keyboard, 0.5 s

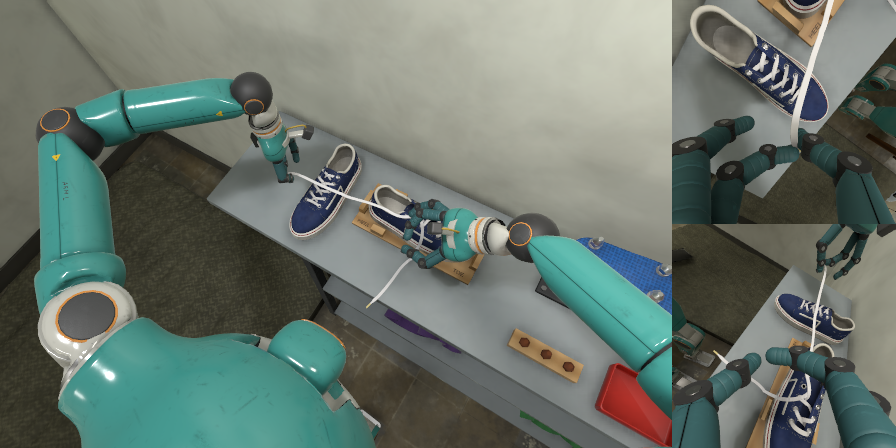R 67 709 309, -68 65 35, 13 -36 92, 30, tips 0 -32 146, 12 -8 133, -12 37 146. L -183 747 487, 8 100 -5, 0 -5 -100, 13, tips 0 15 146, 12 -38 147, -12 7 133. Base. Camera 1693, -9 90 42, 99 10 0

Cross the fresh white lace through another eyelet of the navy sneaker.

R> a61 f22 w62 k11 e11 j12 x1 L> x2
